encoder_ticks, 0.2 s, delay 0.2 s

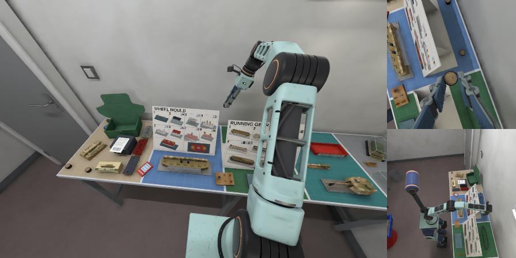R joints 10 43 4 59 15 79 -96, 652 5 314, 2 31 -95, 100 -7 0, 27. Torso joints 409. Base. Head 6 46. Camera 0 143 747, 69 7 -72, 10 -100 0
2157,2543,2094,2719,2224,2946,959,27,409,0,0,2048,2113,2570

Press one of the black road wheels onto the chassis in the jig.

2078,2285,2044,3122,2250,2710,1264,0,409,0,0,2048,2113,2569
